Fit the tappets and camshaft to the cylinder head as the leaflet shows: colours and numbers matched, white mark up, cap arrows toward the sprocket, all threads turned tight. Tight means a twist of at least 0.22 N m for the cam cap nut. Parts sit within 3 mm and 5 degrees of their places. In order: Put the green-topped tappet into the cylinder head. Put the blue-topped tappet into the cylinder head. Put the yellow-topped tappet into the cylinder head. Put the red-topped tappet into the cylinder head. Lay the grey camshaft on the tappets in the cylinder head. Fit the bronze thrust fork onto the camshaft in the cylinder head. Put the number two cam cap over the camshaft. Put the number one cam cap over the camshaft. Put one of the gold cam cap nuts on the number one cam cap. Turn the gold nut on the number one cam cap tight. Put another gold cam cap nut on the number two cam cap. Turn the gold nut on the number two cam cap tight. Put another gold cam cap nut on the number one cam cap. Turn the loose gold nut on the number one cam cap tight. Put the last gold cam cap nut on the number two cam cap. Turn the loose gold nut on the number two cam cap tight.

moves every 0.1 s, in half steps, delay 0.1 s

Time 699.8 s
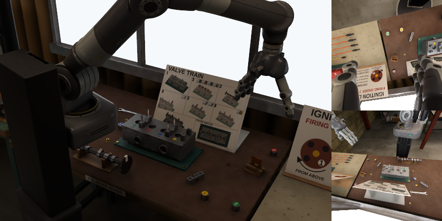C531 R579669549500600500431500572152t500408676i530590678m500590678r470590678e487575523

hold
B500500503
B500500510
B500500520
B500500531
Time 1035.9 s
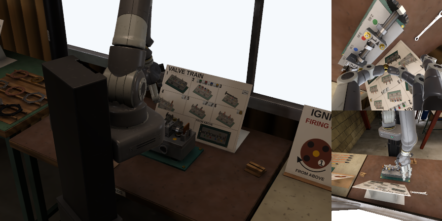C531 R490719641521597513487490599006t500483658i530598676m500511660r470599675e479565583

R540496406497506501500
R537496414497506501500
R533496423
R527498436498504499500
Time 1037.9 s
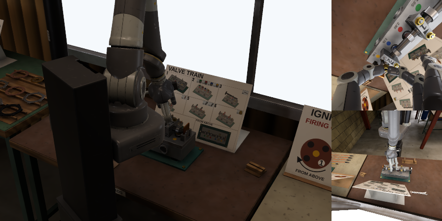C531 R501724615522597510493491599006t500483658i530598676m500511660r470599675e475563579

R498510499
R499510497e484508516
R501510498501500498500e487508515
R500510500e487510515
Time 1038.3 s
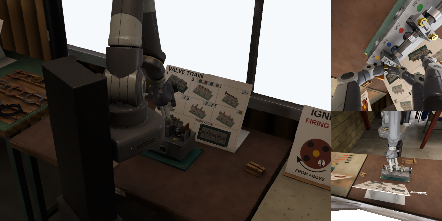C531 R501726615522597511492490599006t500483658i530598676m500511660r470599675e472564583

R499512502e487510515
R498512499e488510514
R499510497e494508513
R501510496e509506511
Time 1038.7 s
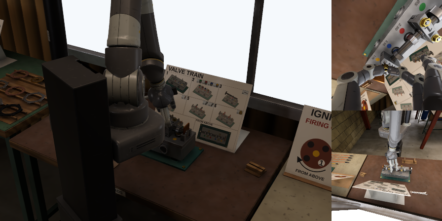C531 R500729614522597511492490599006t500483658i530598676m500511660r470599675e469566586

R501512498e522506507
R502512501e527506506
R502510501e527506504
Re521502502
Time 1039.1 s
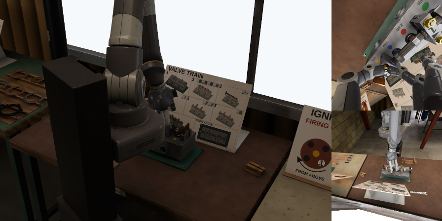C531 R500731614522597511492490599006t500483658i530598676m500512660r470599675e474568588

R500498500e493500500
Re487500501
hold
hold
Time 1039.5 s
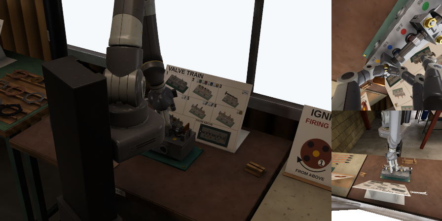C531 R500731615522597511492490599006t500483658i530598676m500512660r470599675e473568588

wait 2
Rt500502499m500496498r500499500
Rt500501500m500499500r500499500
Rt500499500m500501500r500501500
Rt500497500m500503500r500501500
Rt500495500m500505500
